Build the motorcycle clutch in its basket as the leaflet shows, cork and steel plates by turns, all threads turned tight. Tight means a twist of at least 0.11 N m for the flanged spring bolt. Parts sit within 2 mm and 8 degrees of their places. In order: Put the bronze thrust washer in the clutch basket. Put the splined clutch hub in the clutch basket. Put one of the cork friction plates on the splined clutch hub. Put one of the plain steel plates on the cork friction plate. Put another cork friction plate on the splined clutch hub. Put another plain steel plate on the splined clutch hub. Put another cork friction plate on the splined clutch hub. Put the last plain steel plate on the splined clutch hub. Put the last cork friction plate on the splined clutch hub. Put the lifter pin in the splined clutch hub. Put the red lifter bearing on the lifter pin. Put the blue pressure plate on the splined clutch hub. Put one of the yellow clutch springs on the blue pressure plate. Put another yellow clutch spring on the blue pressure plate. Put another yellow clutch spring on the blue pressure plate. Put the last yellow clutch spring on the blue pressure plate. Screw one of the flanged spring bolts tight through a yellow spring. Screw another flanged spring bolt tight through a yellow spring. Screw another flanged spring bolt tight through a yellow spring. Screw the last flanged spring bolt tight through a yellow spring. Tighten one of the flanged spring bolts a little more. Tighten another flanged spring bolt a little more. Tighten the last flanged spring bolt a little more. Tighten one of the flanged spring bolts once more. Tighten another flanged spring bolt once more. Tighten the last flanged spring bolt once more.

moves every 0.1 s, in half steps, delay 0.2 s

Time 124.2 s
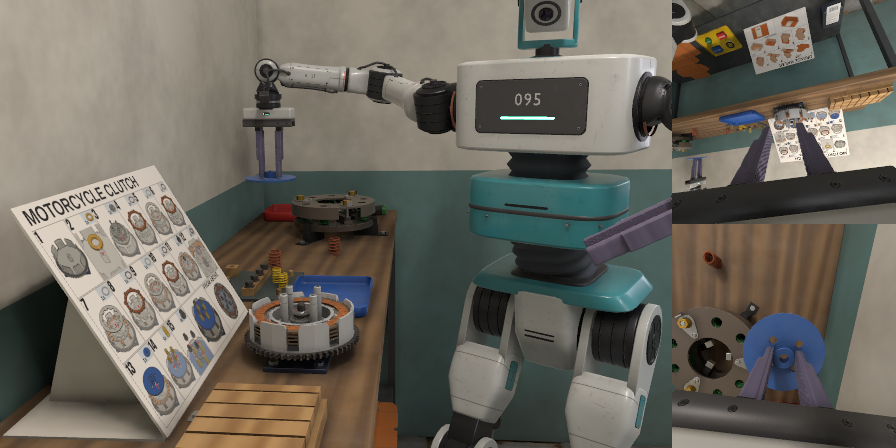C511 R458548662499600500401499516033e533491663 L582548447417550526470500405040e686556469

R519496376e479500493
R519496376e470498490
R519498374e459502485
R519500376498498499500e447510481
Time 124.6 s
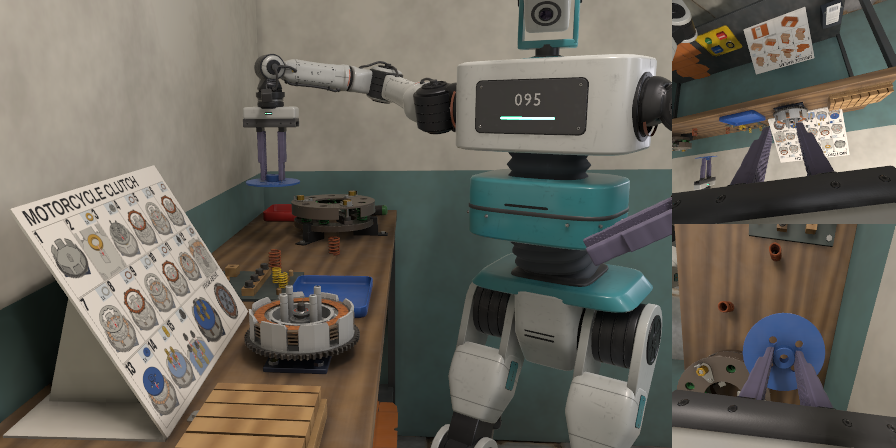C511 R462547635499600501401499515033e532491662 L582548447417550526470500405040e686556469

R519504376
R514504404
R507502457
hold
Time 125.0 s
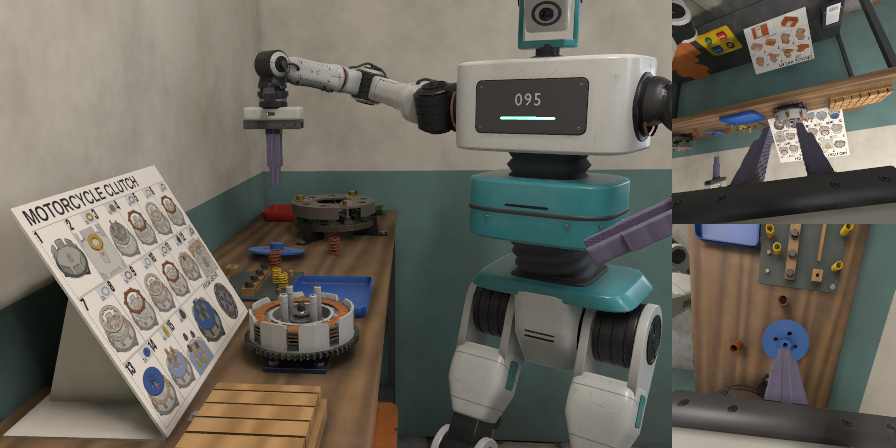C511 R466547611499600501401499514000e521492658 L582548447417550526470500405040e686556469

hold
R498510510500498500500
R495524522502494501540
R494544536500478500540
